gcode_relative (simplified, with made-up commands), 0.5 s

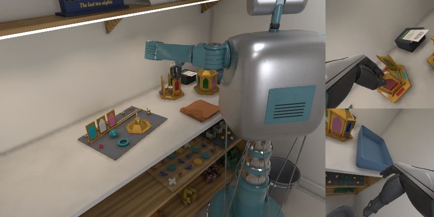R 399 -253 142, 0 0 -100, 100 0 0, 96, tips 15 -12 123, 21 106 124, 4 106 125. L 542 342 141, 4 -4 -100, -85 -52 -2, 0, tips 15 -38 124, 21 -54 125, 4 -53 125. Base. Camera -878 512 733, 87 -4 -50, -8 -100 -6

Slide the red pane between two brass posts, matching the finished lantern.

T2 G91 G1 X0.2 Y-0.4 Z-5.6 A0.0 B0.0 C1.0 S0.0
